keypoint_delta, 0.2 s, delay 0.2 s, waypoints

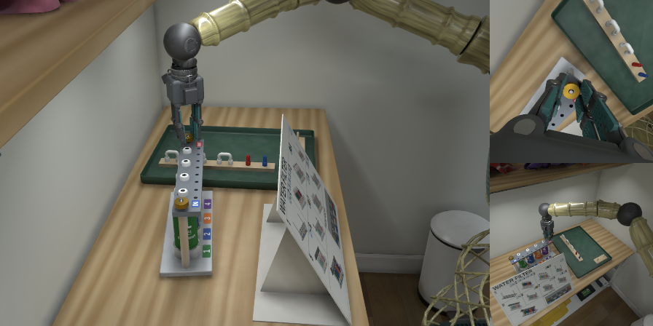R -147 555 1184, 0 100 0, 91 0 42, 27. Base. Camera 1557, 0 48 88, 100 0 0

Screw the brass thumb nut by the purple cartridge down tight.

R500500499524500526477500475 B500500500
